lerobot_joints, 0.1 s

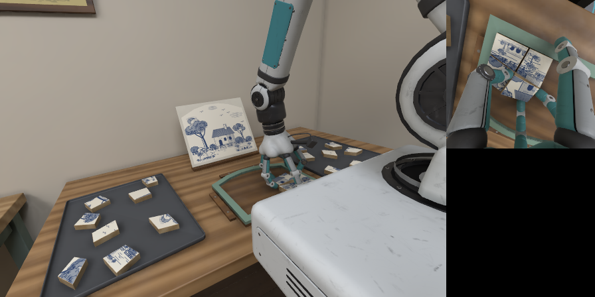R joints 4 22 131 -17 33 -49, 423 -66 31, -9 -16 -98, 50 85 -18, 57, tips 0 -35 147, 89 -29 146, 22 31 147, -21 30 147, -89 -29 145. Torso joints 692. Base. Camera -8 317 341, 86 -38 -34, -43 -90 -9
{"j1.pos": 4.2, "j2.pos": 22.0, "j3.pos": 131.0, "j4.pos": -17.2, "j5.pos": 32.9, "j6.pos": -48.8, "grip.pos": 36, "thumb_x.pos": 0.0, "thumb_y.pos": -35.0, "thumb_z.pos": 146.8, "index_x.pos": 89.3, "index_y.pos": -28.7, "index_z.pos": 145.5, "middle_x.pos": 21.7, "middle_y.pos": 30.7, "middle_z.pos": 147.0, "ring_x.pos": -20.9, "ring_y.pos": 29.8, "ring_z.pos": 146.9, "little_x.pos": -89.0, "little_y.pos": -28.9, "little_z.pos": 144.9, "t1.pos": 691.9, "forward.pos": 0.0, "left.pos": 0.0, "turn_left.pos": 0.0}

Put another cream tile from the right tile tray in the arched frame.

{"j1.pos": 4.3, "j2.pos": 21.9, "j3.pos": 130.9, "j4.pos": -17.2, "j5.pos": 33.1, "j6.pos": -49.0, "grip.pos": 39, "thumb_x.pos": 0.0, "thumb_y.pos": -37.7, "thumb_z.pos": 146.7, "index_x.pos": 89.2, "index_y.pos": -28.6, "index_z.pos": 145.6, "middle_x.pos": 23.4, "middle_y.pos": 32.6, "middle_z.pos": 147.0, "ring_x.pos": -22.9, "ring_y.pos": 32.8, "ring_z.pos": 146.9, "little_x.pos": -88.7, "little_y.pos": -28.8, "little_z.pos": 145.1, "t1.pos": 691.9, "forward.pos": -0.1, "left.pos": -0.2, "turn_left.pos": 0.0}
